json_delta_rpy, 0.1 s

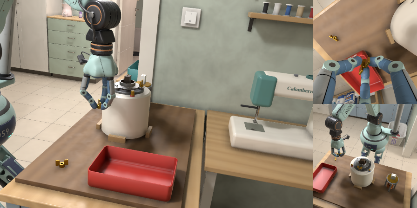R 467 -112 184, 0 0 -100, 84 54 0, 11, tips 0 -15 145, 11 7 145, -10 7 145. Base. Camera 760 -838 494, -16 92 -36, 97 21 10

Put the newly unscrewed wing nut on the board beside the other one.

{"arm": {"position": {"x": -12.2, "y": -6.9, "z": -19.6}, "rotation": {"roll": 0.1, "pitch": 0.0, "yaw": 5.2}, "grip": 0.00}}
